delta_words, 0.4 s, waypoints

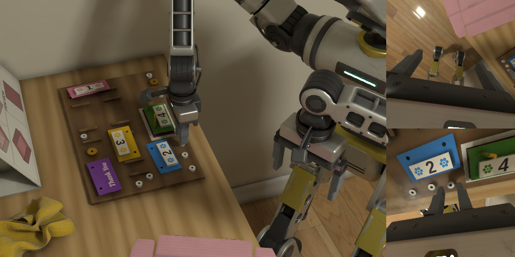R -14 1113 1168, 0 100 0, -31 0 95, 26. L 221 891 821, 0 100 0, -77 0 63, 110. Base. Camera 1159, 1 68 73, 100 -1 0

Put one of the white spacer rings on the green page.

R down 19 tipaway 0 L right 0 B500500500
